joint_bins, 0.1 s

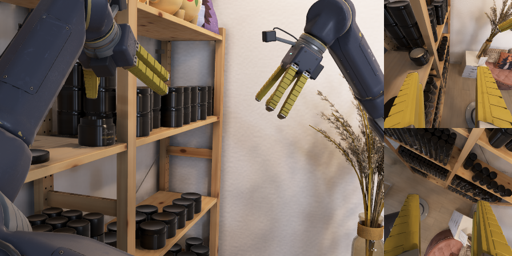R joints 116 31 -56 96 -125 133 -26, 521 -108 1497, 39 35 -85, 78 -62 10, 110. L joints 108 43 -50 90 -110 101 -19, 609 199 1539, 53 -65 -55, -74 -67 8, 110. Camera -64 588 1559, 77 -63 -12, -63 -78 2

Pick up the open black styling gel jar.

130 121 119 120 127 132 130 255 127 121 124 114 132 127 107 255
